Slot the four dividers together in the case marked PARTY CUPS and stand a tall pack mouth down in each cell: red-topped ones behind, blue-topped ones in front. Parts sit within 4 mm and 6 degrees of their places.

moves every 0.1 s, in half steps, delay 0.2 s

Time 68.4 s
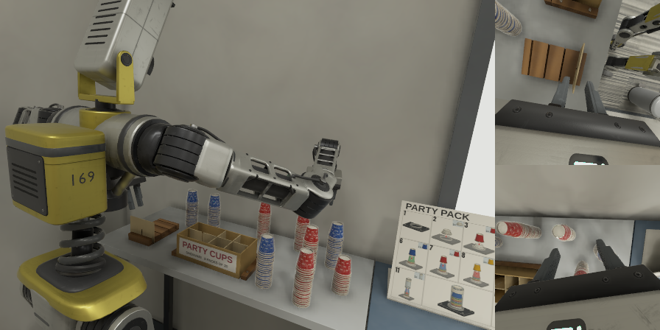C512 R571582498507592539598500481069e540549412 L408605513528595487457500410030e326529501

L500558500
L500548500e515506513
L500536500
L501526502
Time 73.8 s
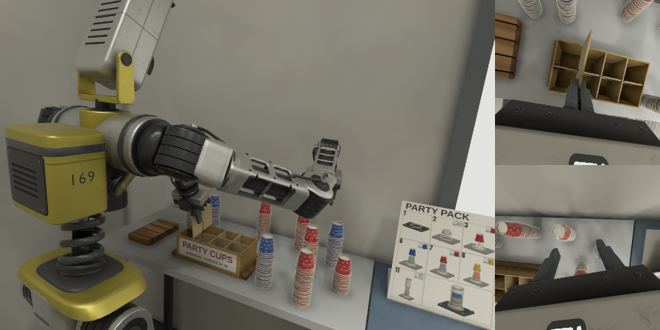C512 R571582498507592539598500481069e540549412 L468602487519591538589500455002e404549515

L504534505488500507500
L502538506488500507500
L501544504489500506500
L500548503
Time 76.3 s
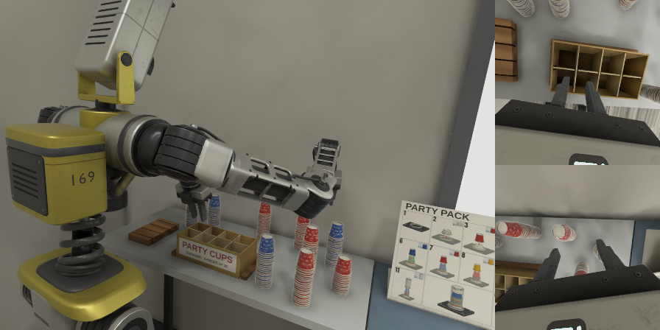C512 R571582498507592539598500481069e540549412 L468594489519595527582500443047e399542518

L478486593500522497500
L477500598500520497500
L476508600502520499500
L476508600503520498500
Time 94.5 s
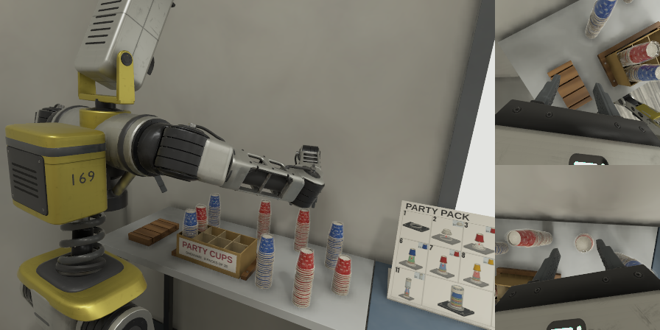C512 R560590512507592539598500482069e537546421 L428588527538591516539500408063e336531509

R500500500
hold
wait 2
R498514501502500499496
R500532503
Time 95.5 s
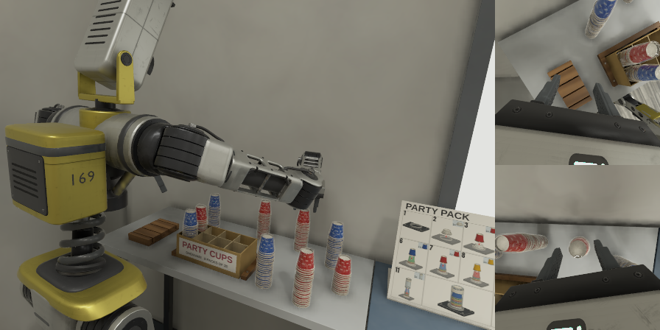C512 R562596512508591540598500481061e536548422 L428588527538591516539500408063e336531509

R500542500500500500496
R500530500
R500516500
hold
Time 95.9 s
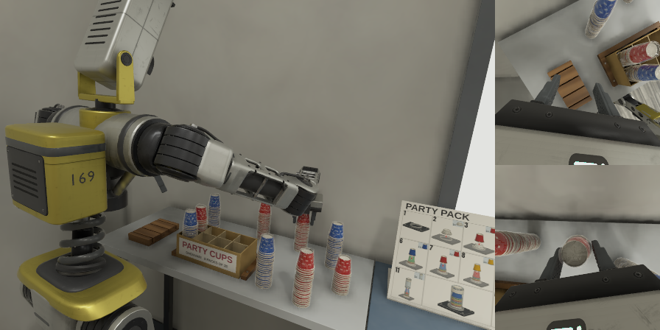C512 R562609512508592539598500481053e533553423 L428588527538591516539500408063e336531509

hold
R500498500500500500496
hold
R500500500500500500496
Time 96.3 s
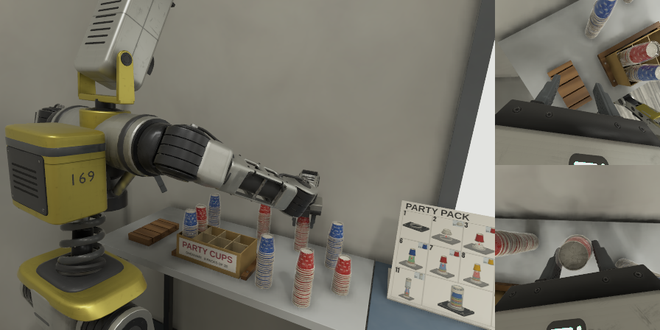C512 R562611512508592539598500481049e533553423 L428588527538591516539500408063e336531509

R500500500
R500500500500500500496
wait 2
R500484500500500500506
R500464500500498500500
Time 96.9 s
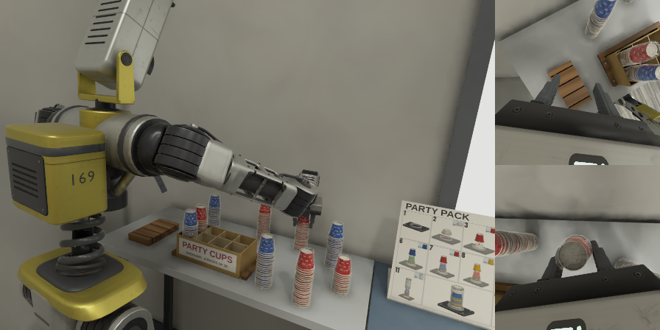C512 R562611512508592539598500481048e533553423 L428588527538591516539500408063e336531509

R497438500500494500500
R489420499500488500500
R472410496500484500500
R450412491500482500500
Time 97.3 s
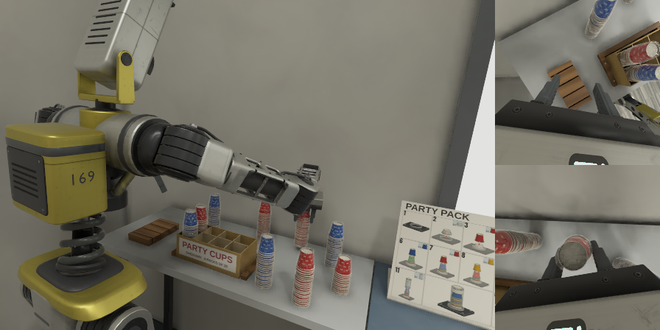C512 R562601512507592540599500484048e536549421 L428588527538591516539500408063e336531509

R425432485498480501500
R405456482498480501500e508504478
R394480481500480503500
R390496479500482503500
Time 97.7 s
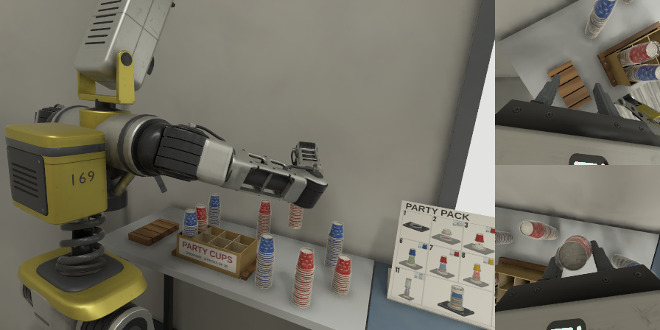C512 R552585510503592540600499496048e539545418 L428588527538591516539500408063e336531509

R389504477498484501500
R387506478500484500500
R388508480500484500500
R390508479500484503500
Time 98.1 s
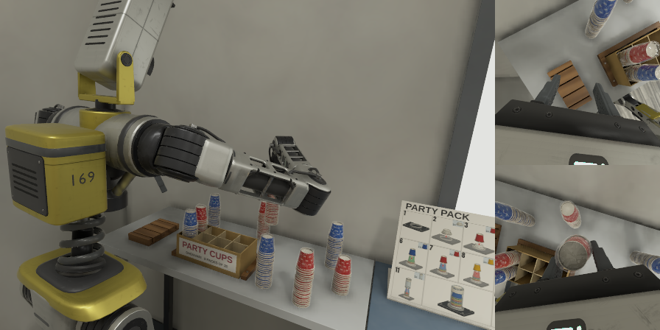C512 R529583506497592540600499509048e540549414 L428588527538591516539500408063e336531509

R390506479500484503500
R390504479498486501500
R394504478498486501500
R401504480500486500500
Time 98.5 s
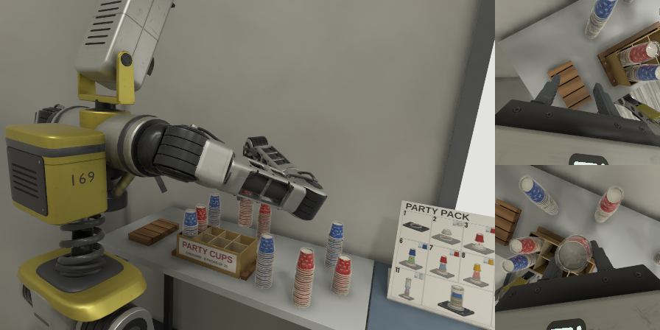C512 R502584500491591539598500522048e537553417 L428588527538591516539500408063e336531509

R425504485500488500500
R450502491500492500500
R475500494
hold
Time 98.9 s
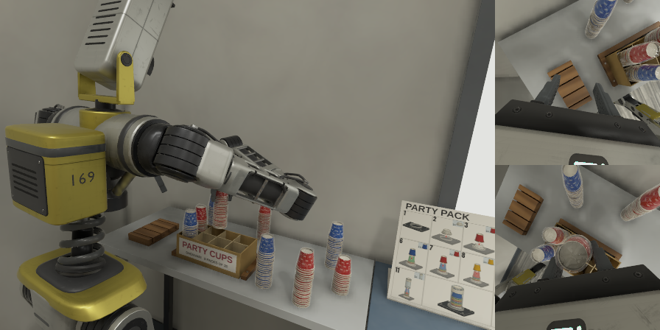C512 R484585497489592539595499530048e534555421 L428588527538591516539500408063e336531509

hold
R501500502
R501502502
R501514502
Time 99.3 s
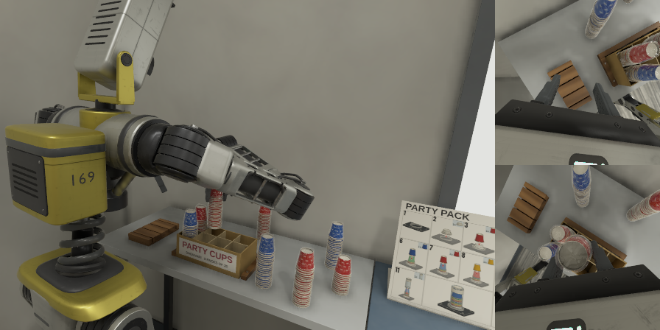C512 R481585496488592538595500532048e533555422 L428588527538591516539500408063e336531509

R501528502498500501500
R501538502
R500544500
R502558499
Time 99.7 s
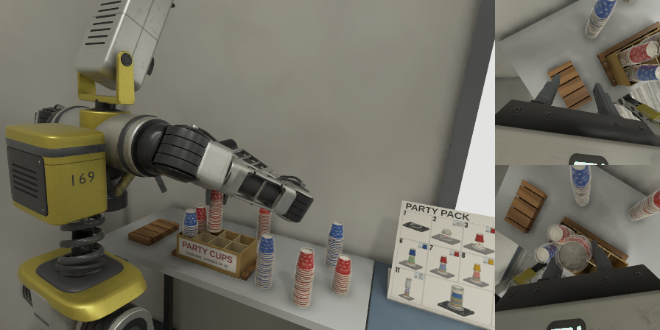C512 R481589497487592537595500531048e533556422 L428588527538591516539500408063e336531509

R502566499
R500564500
R500554500
R497540500
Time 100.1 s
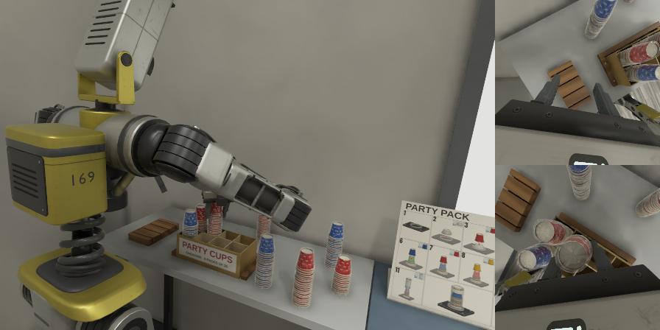C512 R482602496487592537595500532048e531561419 L428588527538591516539500408063e336531509

R499526498
R500512500
hold
hold
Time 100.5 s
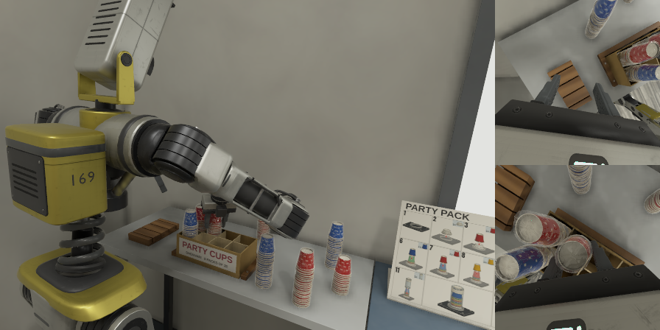C512 R482610496487592537595500532048e530565417 L428588527538591516539500408063e336531509

R500500500500500500515
hold
hold
hold
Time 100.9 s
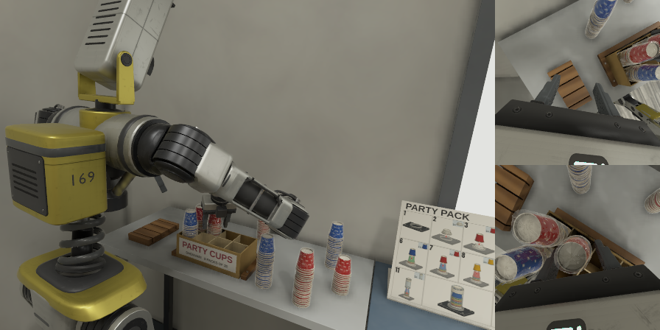C512 R482610496487592537595500532063e530565417 L428588527538591516539500408063e336531509

R500496500
R500482500
R500464500
R500438500
R501416504500500500506
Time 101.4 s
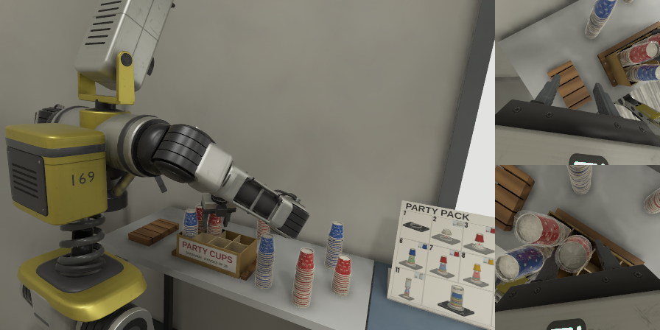C512 R482607496487592538595500532063e530564417 L428588527538591516539500408063e336531509

R497410520
R493420541500500500500
R492454572
R491492596
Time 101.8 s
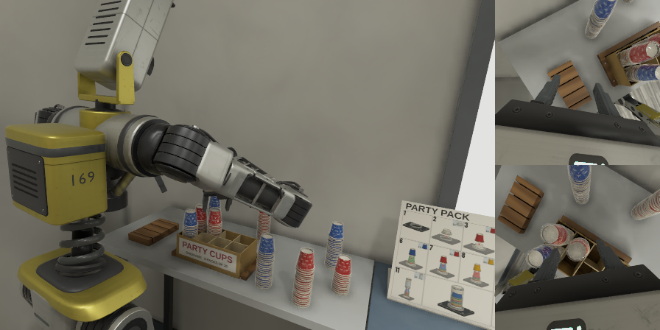C512 R481590499487592538595500532069e531556425 L428588527538591516539500408063e336531509

R489510607
R489514607
R490514601
R491514596
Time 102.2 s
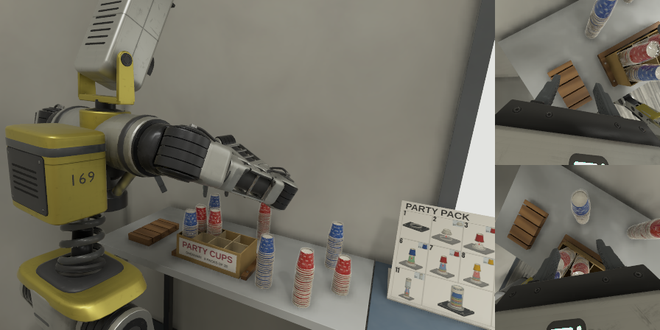C512 R479587519487592537595501531069e520553440 L428588527538591516539500408063e336531509

R493510573
R497506548
R500504526
hold
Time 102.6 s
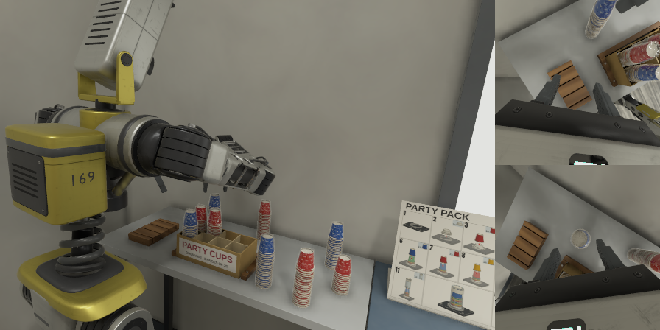C512 R477590537487592537595501532069e509549450 L428588527538591516539500408063e336531509

R500502500502500499500
hold
hold
R503516500500500500496
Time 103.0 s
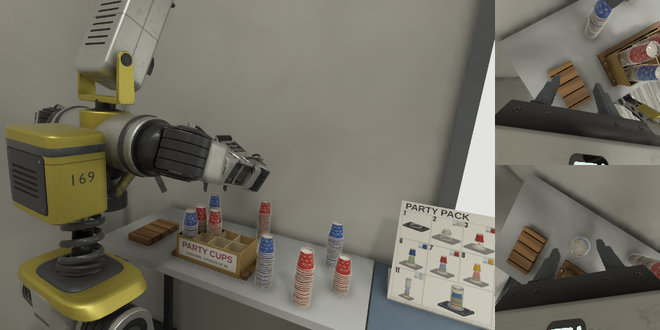C512 R477590539487592538595500532069e508548451 L428588527538591516539500408063e336531509

R501534502
R501554502
R501564502502502499496
R500564500
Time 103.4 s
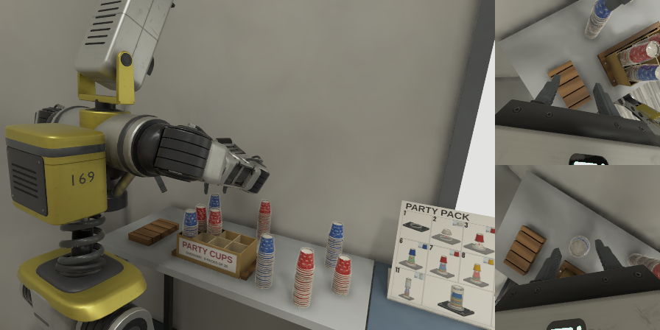C512 R477595539487592538595500532065e507551450 L428588527538591516539500408063e336531509

R500554500500500500496
R500542500
R499530498501500502496
R500516500
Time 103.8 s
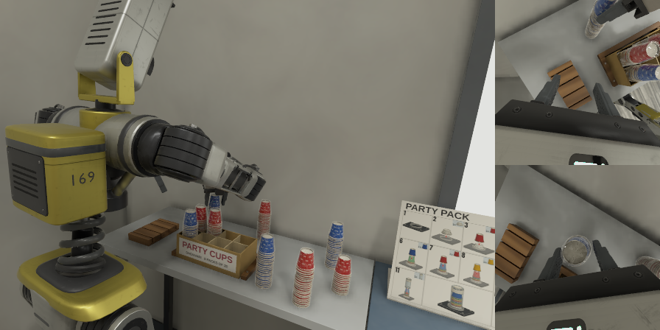C512 R477608539488592538595500531057e505556449 L428588527538591516539500408063e336531509

R500504500500500500500
hold
R500500500500500500496
hold
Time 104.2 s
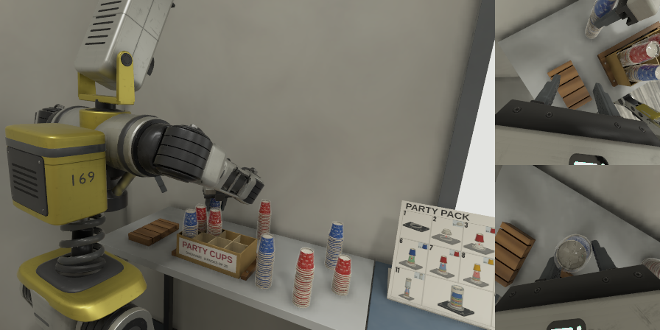C512 R477611539487592538595500531053e504557449 L428588527538591516539500408063e336531509

R500500500500500500496
R500500500
R500500500500500500496
hold
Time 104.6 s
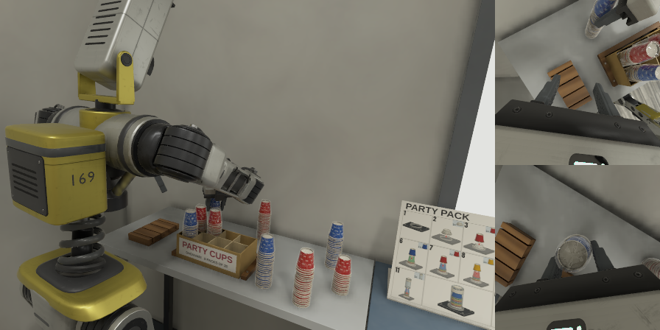C512 R477611539487592538595500531048e504557449 L428588527538591516539500408063e336531509

R500500500500500500506
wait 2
R500484500
R500466500
R500442500
R500424500
R500408500
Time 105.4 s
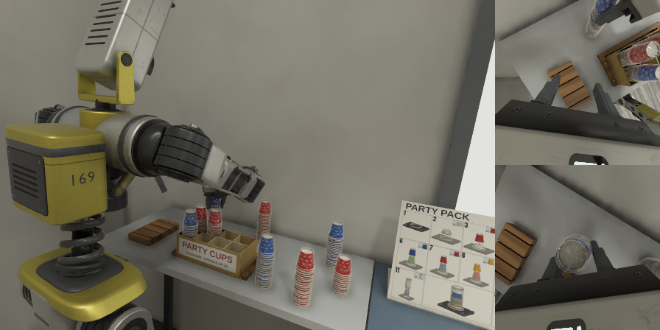C512 R477607539488592538595500531048e505556449 L428588527538591516539500408063e336531509

R502400499
R501396494
R499396486e512460506
R497404467
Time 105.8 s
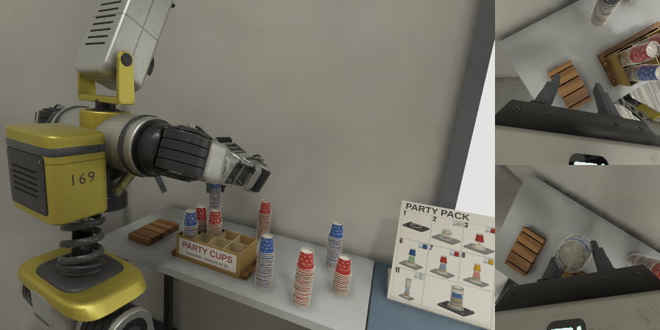C512 R477585539488591538595500531048e510545451 L428588527538591516539500408063e336531509

R498418446
R498440423
R496462407
R495486398
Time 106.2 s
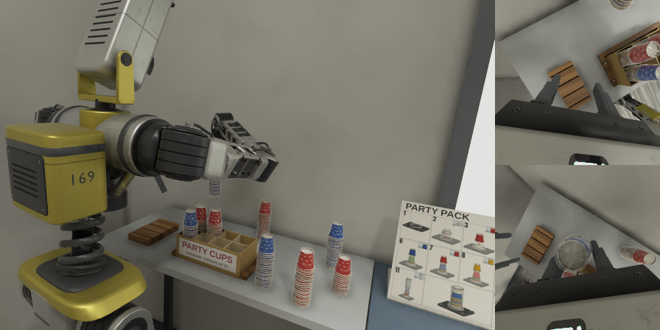C512 R477566530488591539595500531048e517540448 L428588527538591516539500408063e336531509

R495500395
R495508392
R495510392
R495512398
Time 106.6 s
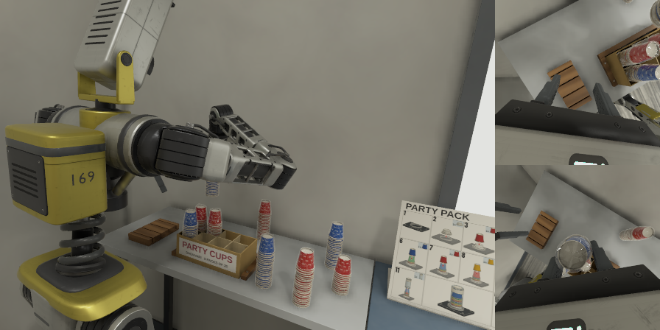C512 R476562508488591539595499531048e528544437 L428588527538591516539500408063e336531509

R493512406
R497508427e517518464
R498506451
R497504477
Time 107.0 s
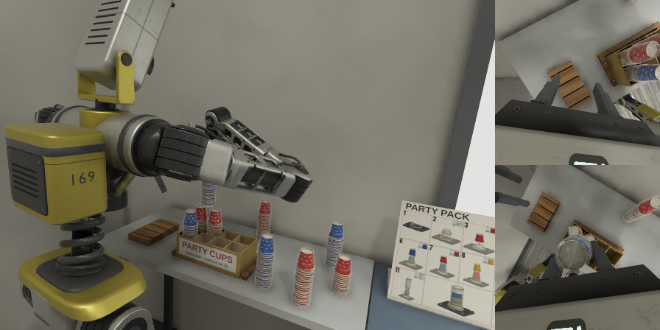C512 R475564487488591539595499531048e534548427 L428588527538591516539500408063e336531509

R498502494
hold
R500502500500498500500
hold
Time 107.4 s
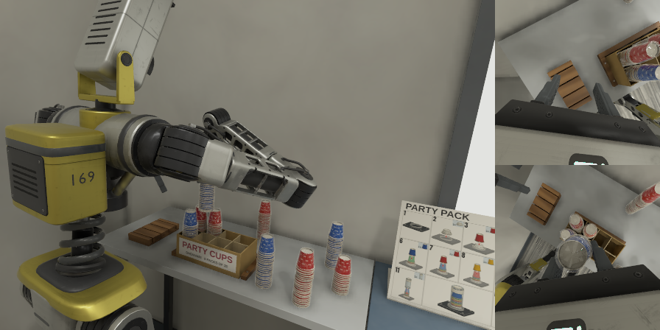C512 R475565483488591538595500531048e534548425 L428588527538591516539500408063e336531509

hold
R499512498
R499528498
R500548500498502501500
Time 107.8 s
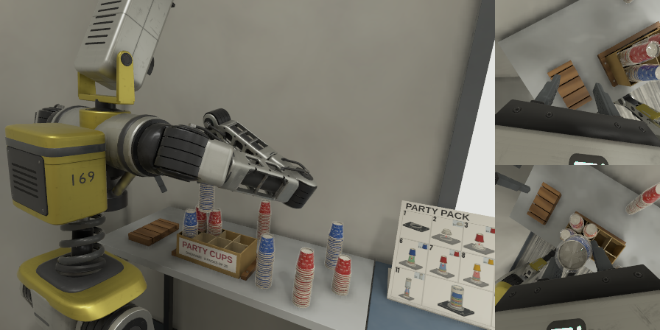C512 R475565483487591538595500532048e534549425 L428588527538591516539500408063e336531509

R500562500
R500572500500500500500
R500574500
R500564500
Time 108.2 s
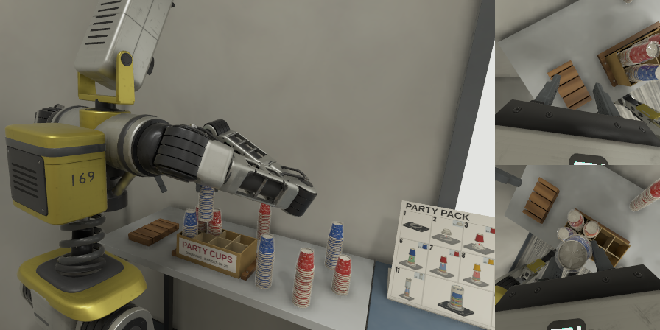C512 R475576483487592538595501531048e534555420 L428588527538591516539500408063e336531509

R500552500
R500546500
R500548500
R500556500
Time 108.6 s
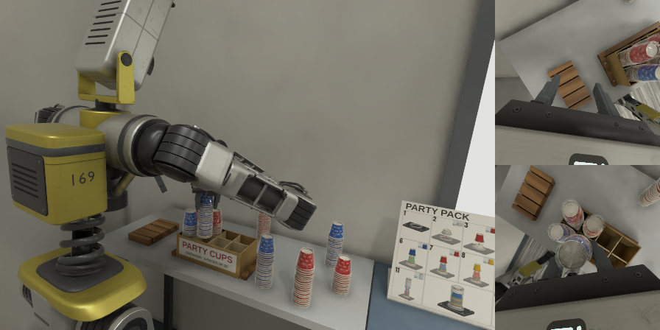C512 R475590483487592538595500531048e533561415 L428588527538591516539500408063e336531509

R499564498
R502560499
R500550500
R500536500
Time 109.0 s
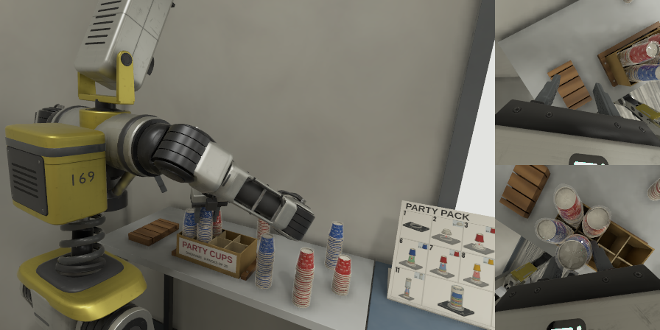C512 R475602483487592538595500531048e532566411 L428588527538591516539500408063e336531509

R499526498
hold
R500504500
hold
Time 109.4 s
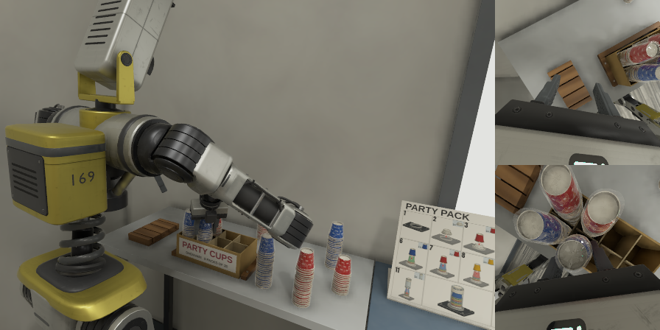C512 R475610483487592538595500531048e531568409 L428588527538591516539500408063e336531509

hold
R500500500500500500515
hold
hold
hold
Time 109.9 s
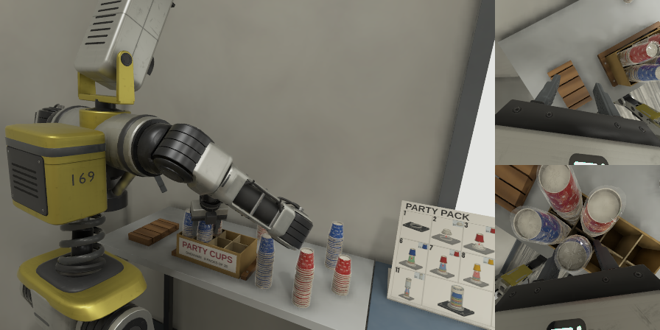C512 R475610483487592538595500531063e531568409 L428588527538591516539500408063e336531509

R498490501
R498474501
R501448502
R501420502500502500500
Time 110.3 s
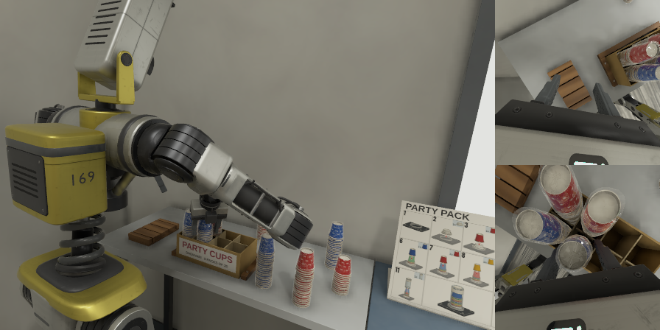C512 R475608483487592538595500531063e531568410 L428588527538591516539500408063e336531509

R509408508500504500506
R526412523500508500500
R547438542500512500500
R569476560500512500500
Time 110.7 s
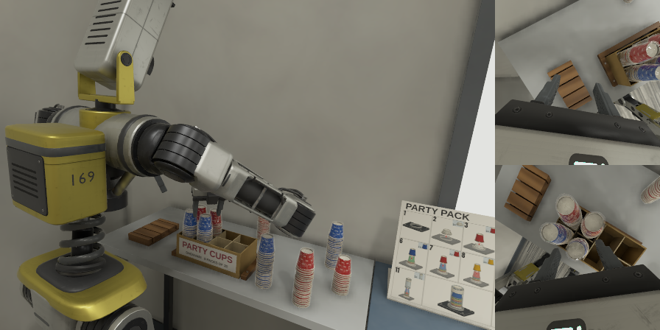C512 R476591484488591539596500529069e533562414 L428588527538591516539500408063e336531509

R581500572500510500500
R585508574500508500500
R584508576500510500500
R584510576500510500500
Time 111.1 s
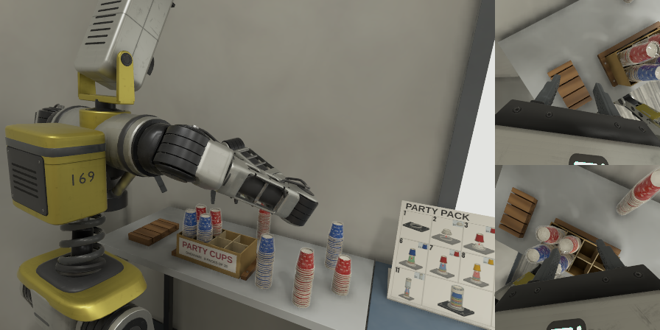C512 R493587499491592539598500521069e534556419 L428588527538591516539500408063e336531509

R584510576502510499500
R583510575502510499500
R582508573500510497500
R579508570500508497500
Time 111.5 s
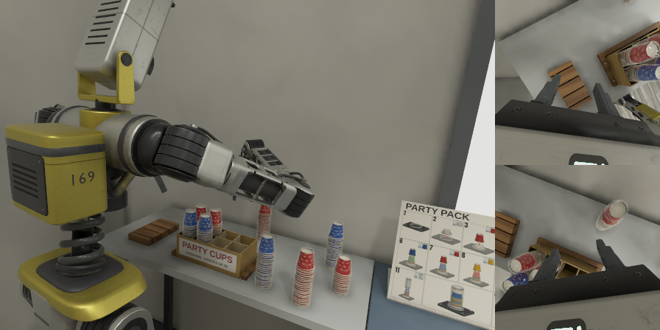C512 R511588516494592539599501513069e532553426 L428588527538591516539500408063e336531509

R569508560502508499500
R550506542502506499500
R530502525
hold
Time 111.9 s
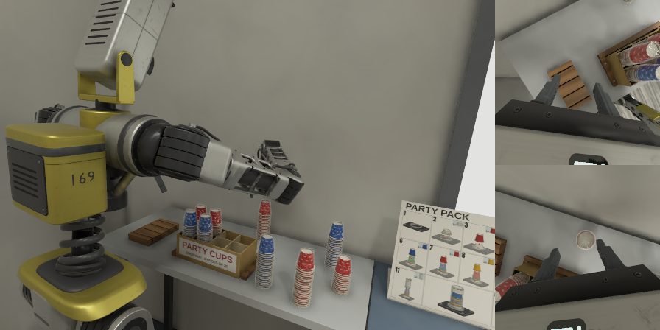C512 R525590528496592539600501508069e527549435 L428588527538591516539500408063e336531509

R502500503502502499500
hold
R500502500
R500510500500500500496
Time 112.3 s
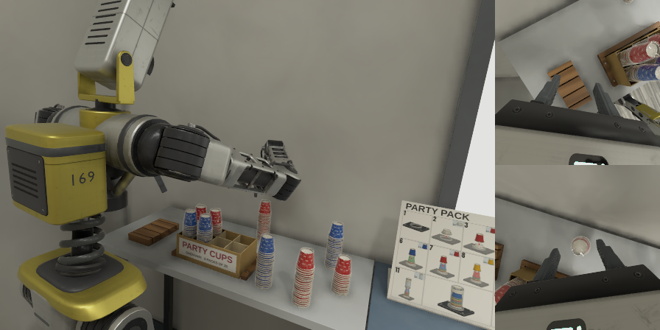C512 R527590530497592540600500507069e527548436 L428588527538591516539500408063e336531509

R501524502
R504542502502500499496
R503560500
R502568499500500500496
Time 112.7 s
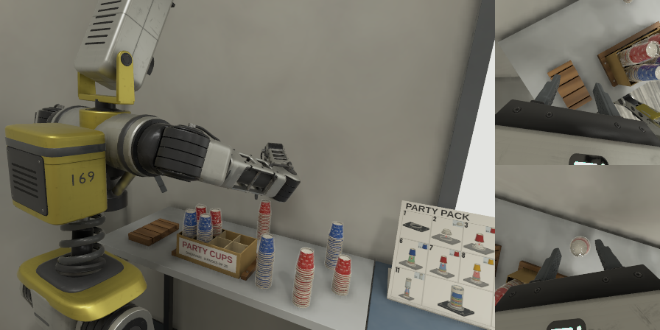C512 R527595530497592540600500507061e526550436 L428588527538591516539500408063e336531509

R500562500
R498548501500500500496
R500536500
R500522500
